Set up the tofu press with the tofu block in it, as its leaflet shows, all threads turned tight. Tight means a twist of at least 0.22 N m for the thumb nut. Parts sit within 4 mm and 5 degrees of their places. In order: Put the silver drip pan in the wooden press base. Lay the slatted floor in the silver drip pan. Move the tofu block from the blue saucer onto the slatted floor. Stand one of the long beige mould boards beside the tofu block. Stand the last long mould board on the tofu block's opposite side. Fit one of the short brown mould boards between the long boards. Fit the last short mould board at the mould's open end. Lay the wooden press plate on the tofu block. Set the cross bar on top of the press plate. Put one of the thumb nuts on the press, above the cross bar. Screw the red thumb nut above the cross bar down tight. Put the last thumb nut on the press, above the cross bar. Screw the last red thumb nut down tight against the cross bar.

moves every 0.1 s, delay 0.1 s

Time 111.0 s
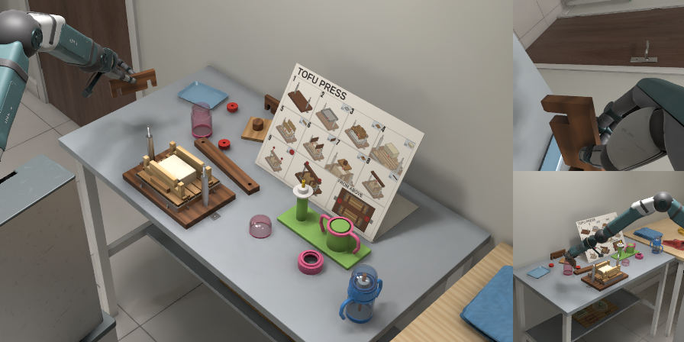C540 R419783676559574533451500587007t515537625i521558626m504559625e390688567

B437498531
B433498532
R500500500 B431498532
B430498534
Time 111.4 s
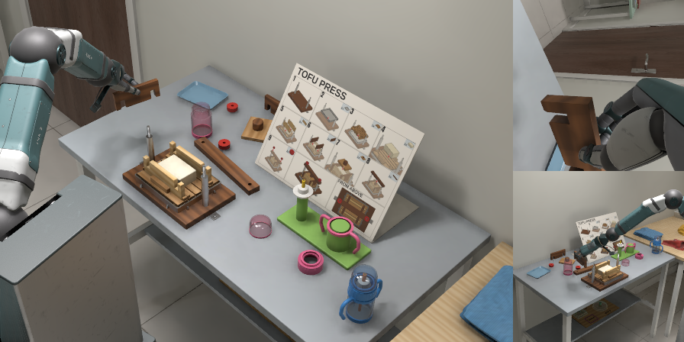C540 R424783660555574539442500581007t515537625i521558626m504559625e405688550

B430498533
B432498533
B434498532
B438498530
